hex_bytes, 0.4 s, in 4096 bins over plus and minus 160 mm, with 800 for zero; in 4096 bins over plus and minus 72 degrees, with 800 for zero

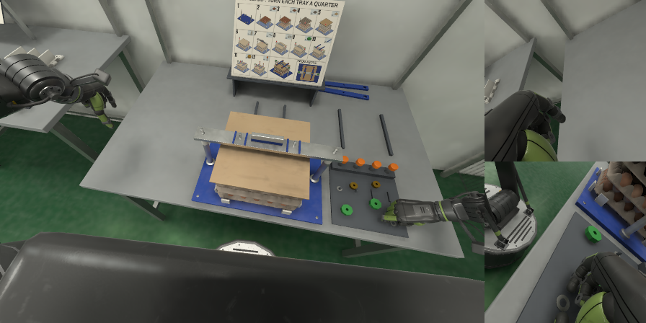R 532 693 157, -1 100 1, -98 -1 19, 15, tips 17 26 106, 17 68 107, 6 43 74, -10 40 66, -21 39 60. L -396 421 417, 0 100 0, 23 0 -97, 47, tips 15 -4 124, 15 -89 125, 6 -44 74, -10 -40 66, -21 -39 60. Base. Camera 1413, 0 86 51, 100 0 0

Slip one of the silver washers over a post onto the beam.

7F97F57E580680B7F8E718018317FD8057C5804800800800800800800800800800800800800800800800825800800800800800800800800800800800800800800800800800800
